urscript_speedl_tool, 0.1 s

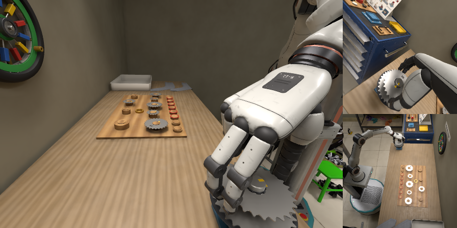R 148 202 192, -1 100 -1, -92 -2 -40, 108, tips 22 1 176, 34 131 178, 9 130 178, -14 61 79, -31 59 72. Base. Camera 319, 1 39 92, 100 -3 0

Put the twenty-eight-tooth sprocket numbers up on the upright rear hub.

speedl(in_tool([-0.001, 0.000, 0.013, 0.00, 0.00, 0.04]), a=5)
rq_move(80)
set_thumb([0.000, 0.000, 0.000])
set_index([0.000, 0.000, 0.000])
set_middle([0.000, 0.000, 0.000])
set_ring([0.000, 0.000, 0.000])
set_little([0.000, 0.000, 0.000])
set_base([0.000, 0.000, 0.00])
